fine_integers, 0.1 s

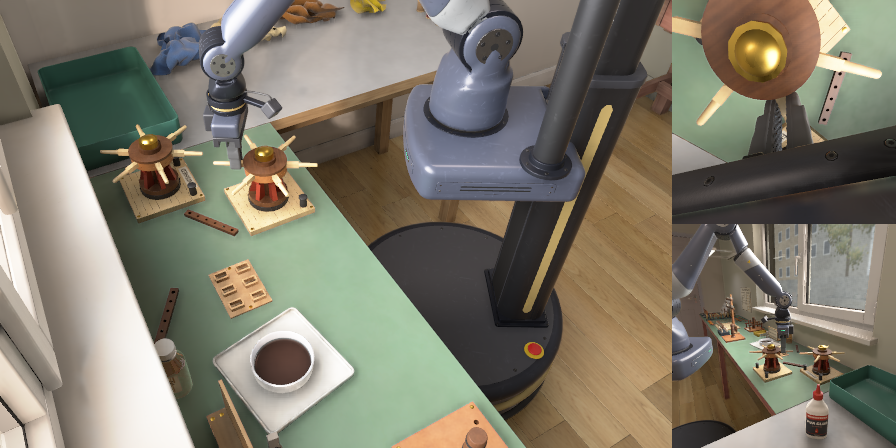R 502 100 111, 1 0 -100, 0 100 0, 8. Base. Camera 302 968 833, 1 -70 -72, -100 -2 1
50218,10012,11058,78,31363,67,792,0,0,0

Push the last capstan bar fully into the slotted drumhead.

50203,9968,11088,78,31459,51,2192,19,6,4
